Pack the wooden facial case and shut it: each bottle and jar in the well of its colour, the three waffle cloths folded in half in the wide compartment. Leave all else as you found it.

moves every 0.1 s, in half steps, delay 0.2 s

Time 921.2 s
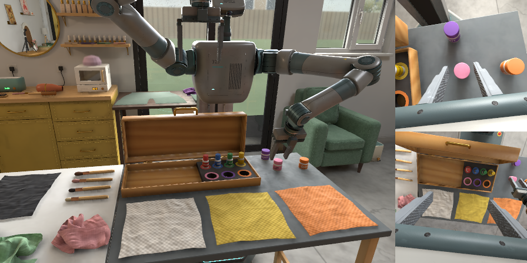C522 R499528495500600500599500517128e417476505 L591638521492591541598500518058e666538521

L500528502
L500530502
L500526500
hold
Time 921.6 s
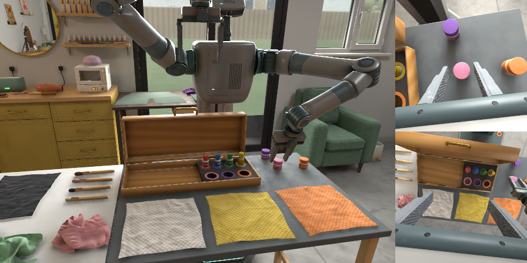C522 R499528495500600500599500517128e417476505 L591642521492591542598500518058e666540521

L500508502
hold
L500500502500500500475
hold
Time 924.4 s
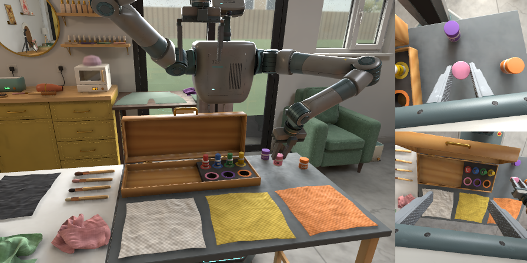C522 R499528495500600500599500517128e417476505 L590637521492591541598500518039e666538521

L494484497e489486491
L494484497e493486493
L494484497e495494495
L494484497
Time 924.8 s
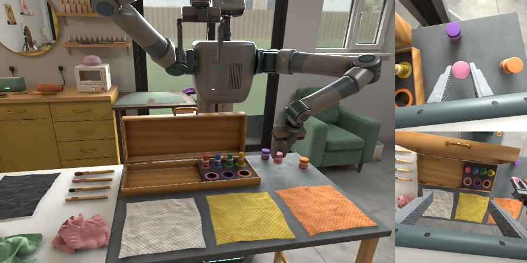C522 R499528495500600500599500517128e417476505 L590635520492591541598500518039e666536521

L494484497
L494484497
L494484497
L494486497
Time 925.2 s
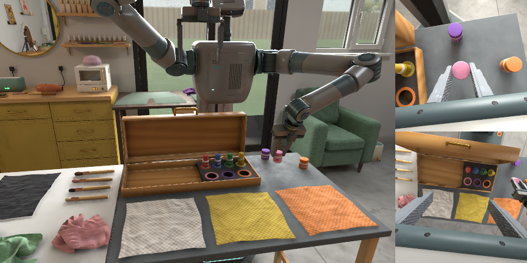C522 R499528495500600500599500517128e417477505 L589633519492591541598500518039e665535520

L496488498
hold
hold
hold
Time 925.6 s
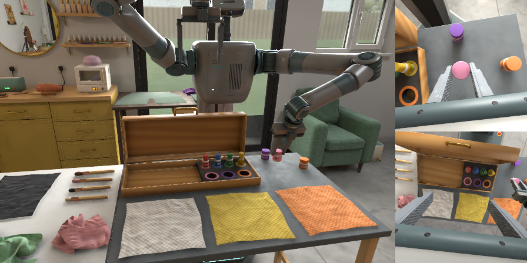C522 R499528495500600500599500517128e417477505 L588631519492591541598500518039e665534520

hold
L496498500
L492498497
L489498493
L485498488
L482498484
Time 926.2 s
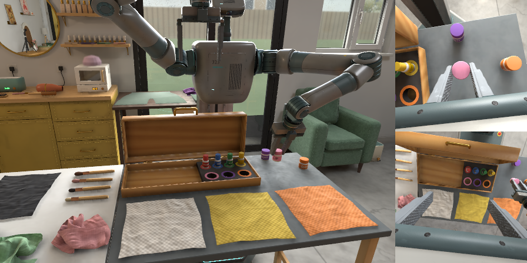C522 R499528495500600500599500517128e417477505 L588631518492591541598500518039e664534519

L476498479
L471498476
L465498474500500500500
L461498469
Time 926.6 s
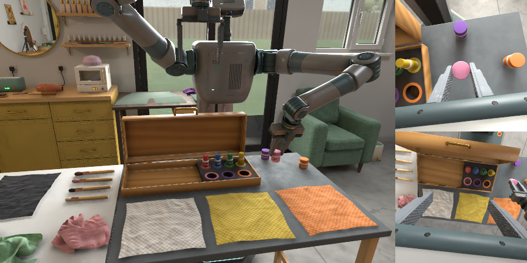C522 R499528495500600500599500517128e417477505 L585631516492591541598500518039e662534517

L455498468e454498462
L450498466
L444498465
L438498466
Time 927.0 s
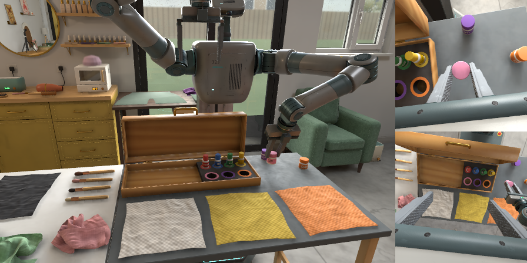C522 R499528495500600500599500517128e417476505 L579631511492591541598500518039e656535512

L435498470
L433498474
L430498475
L430498477
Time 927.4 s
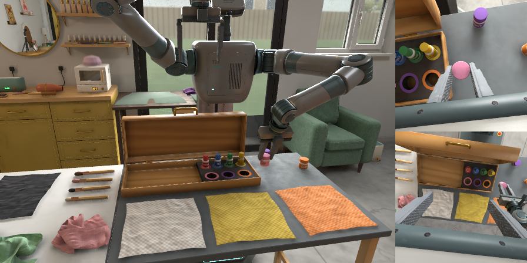C522 R499528495500600500599500517128e417476505 L570631505493591541598500518039e647535505

L430500479e436504466
L430500481
L430500481
L427500483
